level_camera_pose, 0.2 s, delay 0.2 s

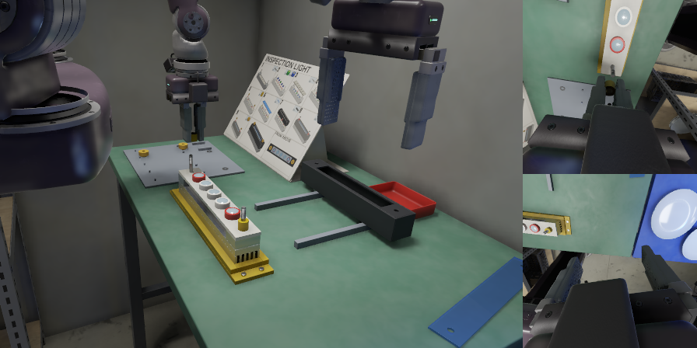R 121 112 419, 0 100 0, 71 0 -70, 94. L -131 258 806, 0 100 0, -88 0 -47, 17. Base. Camera 405, 2 39 92, 100 -5 0
R530528355500600500571500430094 L467565451500600500412500453017 B500500500

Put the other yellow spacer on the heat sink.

L467568451500600500412500453000
